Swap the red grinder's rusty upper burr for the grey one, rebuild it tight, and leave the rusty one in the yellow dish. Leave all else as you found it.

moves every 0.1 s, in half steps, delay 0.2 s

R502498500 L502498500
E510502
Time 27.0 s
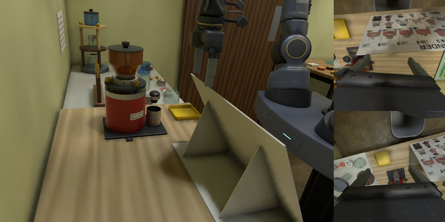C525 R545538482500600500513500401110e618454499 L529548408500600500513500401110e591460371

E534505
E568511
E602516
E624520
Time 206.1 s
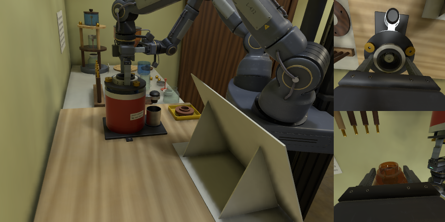C525 R457553522415500448552500415079e545484546 L468569457500600500529500404087e534479428

hold
hold
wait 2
L501474496
L502450494500502500500
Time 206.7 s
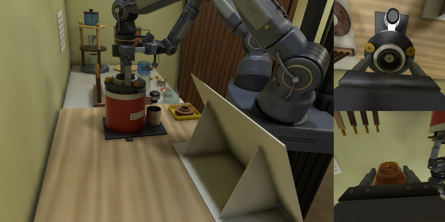C525 R457553522415500448552500415079e545484546 L468569457500600500529500404102e534479428

L508430484499512504500
L518430464500526506508
L532440435499550513500
R503496493 L544454408499570519500
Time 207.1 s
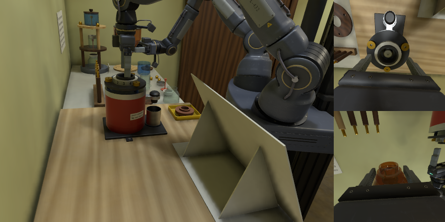C525 R457553522415500448552500415079e545484546 L469557454498600500520500402102e539473424

R505496472500496500500 L551460395502582522500
R508496445500492500500 L554460394504584523500
R511498421500488500500 L553462396507586520500
R514500409500484500500 L553464402510582519500
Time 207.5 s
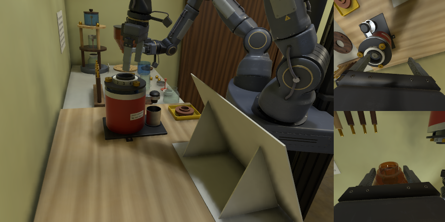C525 R458552518416500446554500416079e545484545 L477550437486599505474501403110e550462408

R513500404500484500500 L546466415511572515500
R516498403500484500500 L540472434508556512500
R515498407500484500500 L524484466504532506500
R515500405500482500500 L510494487
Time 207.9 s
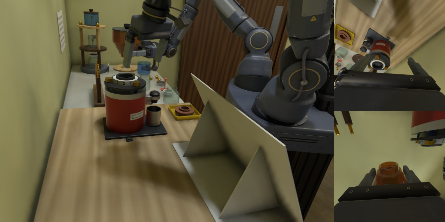C525 R460553500422500438562500422079e542483541 L487543418480596521428500430110e567456385

R516498403500482500500
R515498405499484502500e478502462
R516498403499484502500
R515498405500484500500
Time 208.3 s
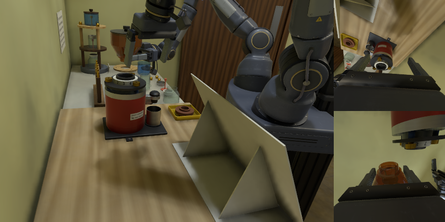C525 R463553478431500428572500431079e538483534 L489541415480595524422500437110e571456382

R515498405500484500500
R515500411500484500500
R513510432500488500500
R509518461500494500500
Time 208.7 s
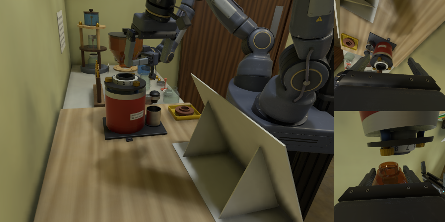C525 R465553461438500421579500438079e535484528 L489541415480595524422500437110e571456382

R505516482
R502504494499498502500
hold
hold
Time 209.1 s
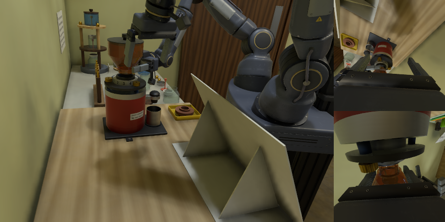C525 R466556454442500419581500442079e531487524 L489542415480595524422500437110e571456382

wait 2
R503498503 L501498503
hold
R503498503
hold
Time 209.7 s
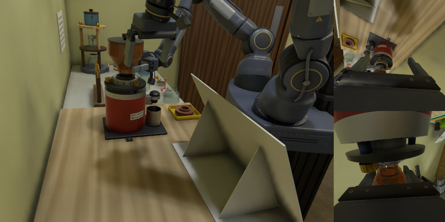C525 R467556454442500418582500442079e531488524 L489541415480595524422500437110e571456382

hold
R502500501
R499504502500502500500
R499508502
R499510502
R502510501
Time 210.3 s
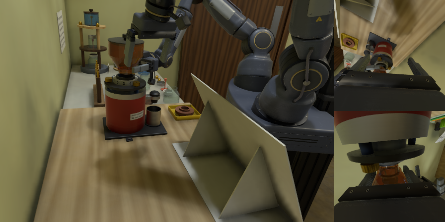C525 R467557454442500419581500442079e531488524 L489541415480595524422500437110e571456382

R502510501
R502510501
R502510501
R502510501
